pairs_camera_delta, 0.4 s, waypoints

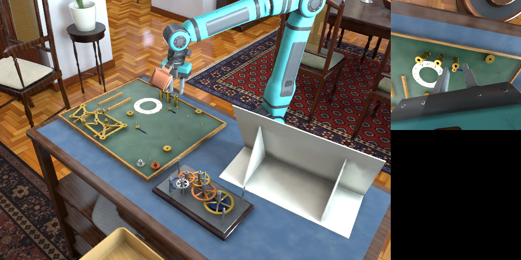R -77 -162 1401, -3 79 61, 95 20 -22, 32. Base. Camera 820, 3 -79 -61

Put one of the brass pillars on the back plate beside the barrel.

position x=-1 y=+20 z=+15 rotation rx=-0.1 ry=-0.2 rz=+0.2 | base forward=+0 left=+0 turn_left=+0.0
